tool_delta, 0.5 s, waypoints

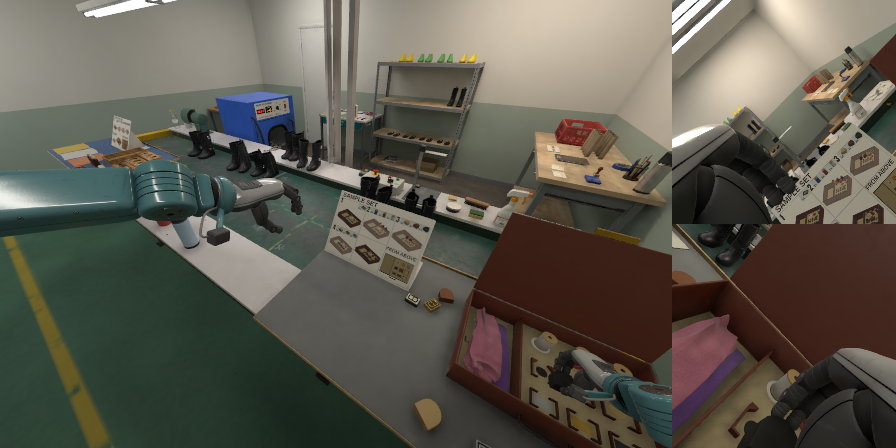R 548 622 204, 3 100 6, 48 -6 87, 37, tips 15 21 124, 21 72 125, 4 74 125. L -108 288 399, 28 91 31, -62 42 -66, 41, tips 15 -19 124, 21 -75 125, 4 -75 125. Base. Head 0 37. Camera 762, 0 60 80, 100 0 0

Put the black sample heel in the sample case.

R493550525500499506485t501515497i499490498m500495499 L500500500500500500501t500499500i500501500m500500500 B500500500 E500500
